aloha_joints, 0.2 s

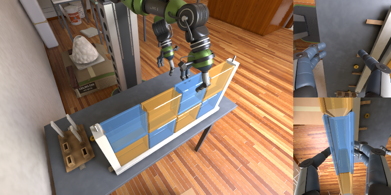R joints -13 40 51 -10 -53 -164, 744 -86 308, -3 -1 -100, -100 0 3, 44, tips 0 -30 145, 12 31 146, -12 31 146. L joints -34 -2 84 -26 -52 -136, 448 20 152, -3 0 -100, 100 -1 -3, 81, tips 0 50 145, 12 -49 147, -12 -48 146. Torso joints 835. Base. Camera 1016 -453 706, -58 34 -74, 53 85 -3
[-0.591, -0.033, 1.471, -0.454, -0.904, -2.370, 0.64, 0.000, 0.050, 0.145, 0.012, -0.049, 0.147, -0.012, -0.048, 0.146, -0.226, 0.691, 0.885, -0.183, -0.925, -2.857, 0.35, 0.000, -0.030, 0.145, 0.012, 0.031, 0.146, -0.012, 0.031, 0.146, 0.835, 0.000, 0.000, 0.000]

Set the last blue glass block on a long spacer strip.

[-0.592, -0.034, 1.472, -0.455, -0.903, -2.369, 0.65, 0.000, 0.050, 0.145, 0.012, -0.048, 0.147, -0.012, -0.048, 0.146, -0.227, 0.690, 0.870, -0.187, -0.906, -2.852, 0.23, 0.000, -0.009, 0.138, 0.012, 0.012, 0.141, -0.012, 0.011, 0.141, 0.836, 0.000, 0.000, 0.000]
